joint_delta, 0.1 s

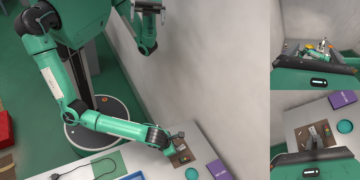R joints 34 14 -26 66 -135 62 -35, 744 -155 40, 39 43 -81, 73 -68 -1, 13. L joints 35 2 -14 143 -131 90 9, 451 13 542, 51 -85 -15, -85 -52 9, 110. Torso joints 788. Camera 819 -626 969, -36 54 -76, 83 56 0

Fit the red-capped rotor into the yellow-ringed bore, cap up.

R500499499496500497498500
